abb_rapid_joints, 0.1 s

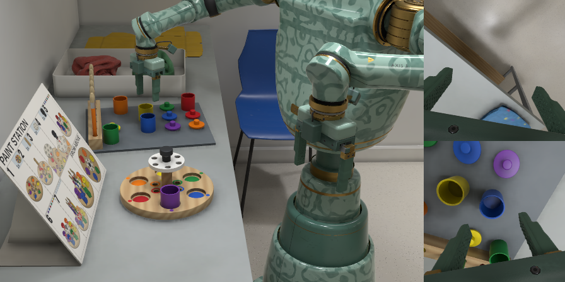R joints 7 70 -13 108 101 -104 42, 362 -453 134, 2 0 -100, -21 98 0, 65. L joints 98 73 -93 113 125 -108 74, 409 370 272, 1 0 -100, 0 100 0, 110. Torso joints 396. Base. Camera 1137 1108 843, -49 -75 -45, -84 54 1
T_ROB_R: MoveAbsJ [7.2,70.3,-12.7,108.3,100.9,-104.4,42.3], vmax, fine, tool0;
T_ROB_R: g_MoveTo 65.4;
T_ROB_L: MoveAbsJ [97.7,73.1,-93.1,112.7,125.4,-108.2,74.3], vmax, fine, tool0;
T_ROB_L: g_MoveTo 110.0;
Set_torso [396.2];
Set_base [0.0,0.0,0.0];

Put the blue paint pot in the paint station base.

T_ROB_R: MoveAbsJ [5.3,66.4,-13.5,104.5,94.9,-100.7,38.3], vmax, fine, tool0;
Set_base [0.1,-0.1,0.0];
